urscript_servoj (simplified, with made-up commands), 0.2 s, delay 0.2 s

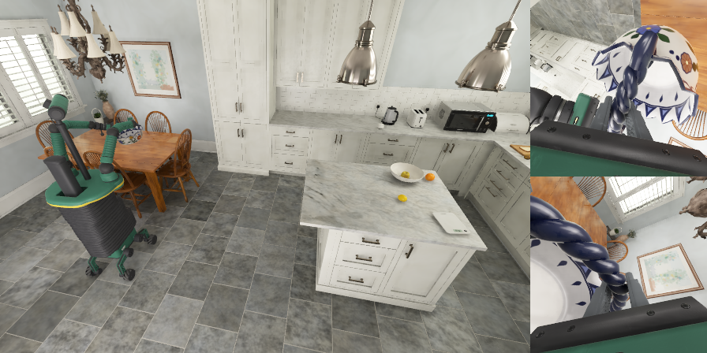R joints 0 37 3 67 83 39 3, 773 -6 363, 71 66 -25, 27 7 96, 28. L joints 19 12 28 102 67 25 -62, 636 9 336, 69 -55 -47, 44 83 -33, 25. Torso joints 663. Base. Camera -1486 -1766 1355, 81 11 -57, 13 -99 -1
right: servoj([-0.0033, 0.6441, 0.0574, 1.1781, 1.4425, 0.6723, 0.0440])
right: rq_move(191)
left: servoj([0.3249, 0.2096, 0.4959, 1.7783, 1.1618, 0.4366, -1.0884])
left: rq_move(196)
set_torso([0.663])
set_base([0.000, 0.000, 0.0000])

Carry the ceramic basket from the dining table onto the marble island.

right: servoj([-0.0005, 0.6426, 0.0671, 1.1840, 1.4631, 0.6617, 0.0006])
right: rq_move(254)
left: servoj([0.3322, 0.2079, 0.4973, 1.7752, 1.1636, 0.4559, -1.1057])
left: rq_move(255)
set_base([-0.052, -0.095, 0.0000])
